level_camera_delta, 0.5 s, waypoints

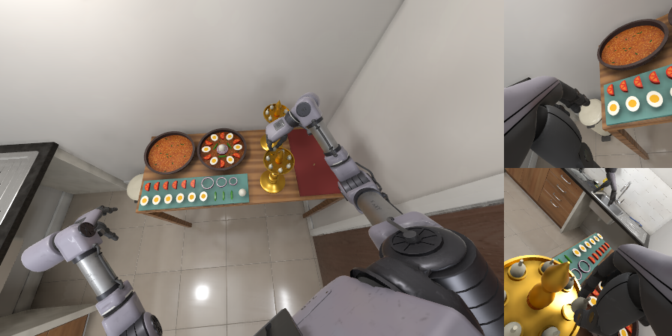R 96 625 396, -3 100 -1, -94 -3 -33, 5, tips 15 32 124, 21 59 126, 5 44 63, -12 43 56, -28 40 51. L -538 681 82, 7 100 -4, 47 -7 -88, 96, tips 15 12 123, 26 -105 124, 5 -106 125, -16 -106 122, -40 -102 103. Base. Camera 1744, 0 90 43, 100 0 0

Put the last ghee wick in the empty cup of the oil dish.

R499512501500500500495t503512497i499489496m500500500r500500500l500500500 L500500500t500500500 B500500500
